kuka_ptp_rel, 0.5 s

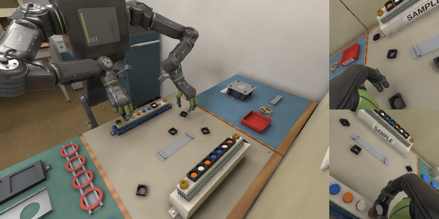R joints 75 30 -111 132 -155 92 -69, 352 -67 78, 1 0 -100, 100 -1 1, 24, tips 15 27 124, 23 66 125, 7 66 125, -10 43 56, -22 42 51. L joints 60 49 -87 114 26 -78 91, 465 202 52, -1 0 -100, -96 -27 1, 41, tips 15 -19 124, 24 -75 125, 6 -75 125, -10 -40 66, -22 -39 59. Torso joints 466. Base. Camera 870 -289 520, -60 52 -61, 65 76 1

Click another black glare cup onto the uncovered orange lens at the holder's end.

R: PTP_REL {A1 -0.53, A2 -0.50, A3 -0.35, A4 -0.03, A5 -0.57, A6 0.43, A7 0.51}
R: GRIP(9.0)
L: PTP_REL {A1 -0.47, A2 -0.28, A3 -0.12, A4 -0.58, A5 -0.52, A6 0.42, A7 0.15}
L: GRIP(41.7)
